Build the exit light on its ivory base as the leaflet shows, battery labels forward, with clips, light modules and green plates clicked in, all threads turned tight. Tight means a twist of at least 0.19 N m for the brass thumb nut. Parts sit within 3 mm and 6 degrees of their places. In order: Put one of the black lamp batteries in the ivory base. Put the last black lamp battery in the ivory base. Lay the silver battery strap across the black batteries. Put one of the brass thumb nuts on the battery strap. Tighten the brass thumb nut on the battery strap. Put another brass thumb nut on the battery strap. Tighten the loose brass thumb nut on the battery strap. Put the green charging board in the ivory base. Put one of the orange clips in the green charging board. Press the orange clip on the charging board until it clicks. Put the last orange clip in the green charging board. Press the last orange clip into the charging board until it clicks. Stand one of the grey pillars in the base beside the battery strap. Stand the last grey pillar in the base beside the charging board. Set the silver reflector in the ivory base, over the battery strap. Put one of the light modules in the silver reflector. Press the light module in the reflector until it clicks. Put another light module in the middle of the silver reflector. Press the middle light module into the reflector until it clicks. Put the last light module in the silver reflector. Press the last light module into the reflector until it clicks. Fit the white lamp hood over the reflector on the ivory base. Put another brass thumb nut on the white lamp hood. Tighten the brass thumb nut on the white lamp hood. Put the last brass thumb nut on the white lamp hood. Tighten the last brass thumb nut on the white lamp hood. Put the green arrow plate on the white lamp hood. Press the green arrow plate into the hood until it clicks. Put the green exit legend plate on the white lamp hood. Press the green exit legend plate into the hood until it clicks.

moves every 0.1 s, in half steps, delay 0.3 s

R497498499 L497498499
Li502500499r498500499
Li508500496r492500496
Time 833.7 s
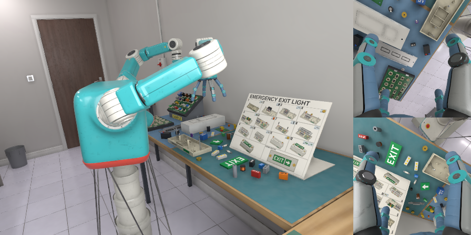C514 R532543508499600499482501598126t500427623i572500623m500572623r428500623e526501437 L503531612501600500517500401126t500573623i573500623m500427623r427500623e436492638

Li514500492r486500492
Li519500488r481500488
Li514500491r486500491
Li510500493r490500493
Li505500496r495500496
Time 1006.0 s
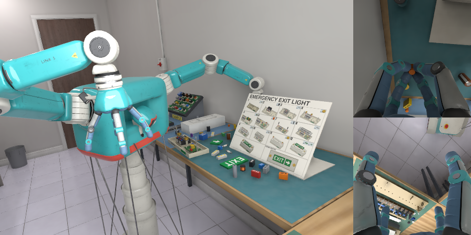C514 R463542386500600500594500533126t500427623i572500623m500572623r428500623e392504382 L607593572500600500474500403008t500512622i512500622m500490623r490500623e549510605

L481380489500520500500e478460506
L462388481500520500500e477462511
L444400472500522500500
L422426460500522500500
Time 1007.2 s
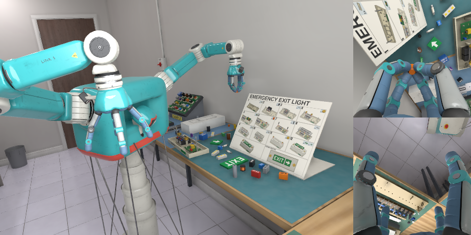C514 R463542387500600500594500533126t500427623i572500623m500572623r428500623e392504382 L572546552501600500432501426008t500512622i512500622m500490623r490500623e535494615

L434554425498518501500
L453580441498516501500
L469600460498516501500
L482608478500514500500e534526447
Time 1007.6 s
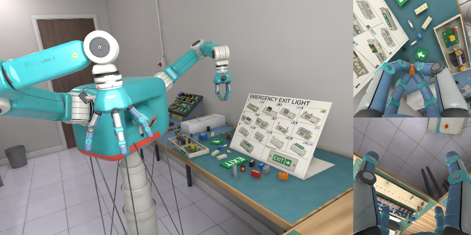C514 R463542387500600500594500533126t500427623i572500623m500572623r428500623e392504382 L552553536501600500421501438008t500512622i512500622m500490623r490500623e538489606

L490600489500510500500e530528456
L494574496498508501500e521528470
L498548501
L499522503
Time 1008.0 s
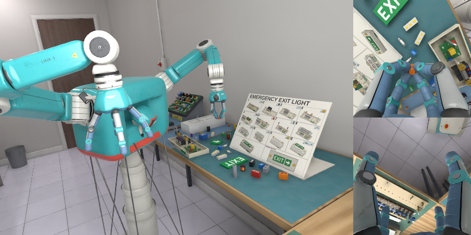C514 R463542387500600500594500533126t500427623i572500623m500572623r428500623e392504382 L545574526500600501415500448008t500512622i512500622m500490623r490500623e546492593

hold
hold
hold
hold
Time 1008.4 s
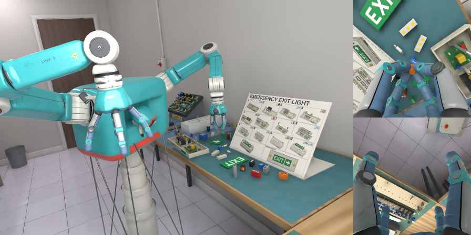C514 R463542387500600500594500533126t500427623i572500623m500572623r428500623e392505382 L544586525500600500413500451008t500512622i512500622m500490623r490500623e549496588

hold
B497500500
Li485501492m500515492r515501491 B487500499
Li485501492r515501491 B473500497
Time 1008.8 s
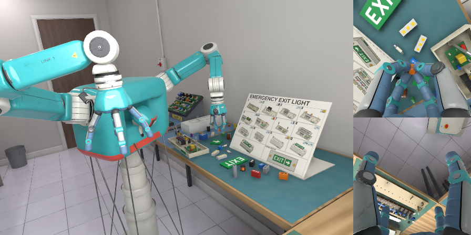C514 R463542387500600500594500533126t500427623i572500623m500572623r428500623e392504382 L544586525500600500413500451008t500512622i512500622m500490623r490500623e549496588

Li485501492r515501491 B460500494
Li485501491r515501491 B450500492
Li485501491r515501491 B444501491
Li485501491r515501491 B441501490
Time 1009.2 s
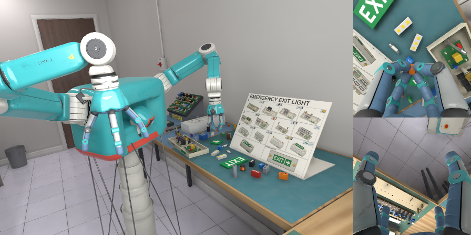C514 R458542389499600501594500533126t500427623i572500623m500572623r428500623e387505385 L540586528499600500413499451008t500512622i512500622m500490623r490500623e544496592

Li485501492r515501491 B442500491
Li485501492m500515491r515501491 B448500491
L502500499500502500500i485501492r515501491 B456500490
Li485501492r515501491 B468500492
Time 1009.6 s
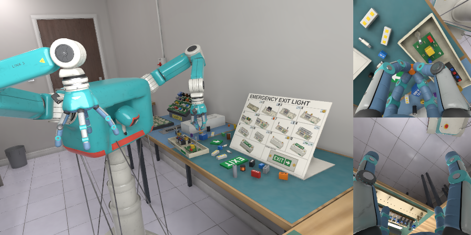C514 R435542402500600500595500531126t500427623i572500623m500572623r428500623e364504399 L519586539500600500412500453008t500512622i512500622m500490623r490500623e525496602

L502498499i485501492r515501491 B482500493
Li485502491r515502491
Li485502491r515502491
Li485502491r515502491
